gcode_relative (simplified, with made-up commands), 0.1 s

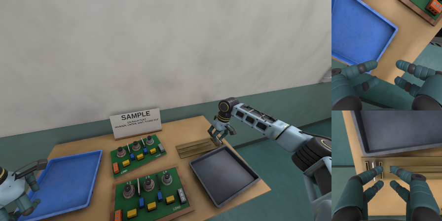R 515 -391 85, -1 1 -100, -10 99 1, 13, tips 19 -15 131, 19 14 131, -19 15 131, -19 -15 131. L 319 357 175, 0 0 -100, -82 -57 0, 30, tips 19 23 109, 19 -23 109, -19 -23 109, -19 23 109. Base. Camera 139 -16 590, 80 -15 -58, -19 -98 0

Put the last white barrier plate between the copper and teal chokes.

T1 G91 G1 X2.4 Y-6.8 Z-3.2 A0.0 B0.0 C0.0 S13.0
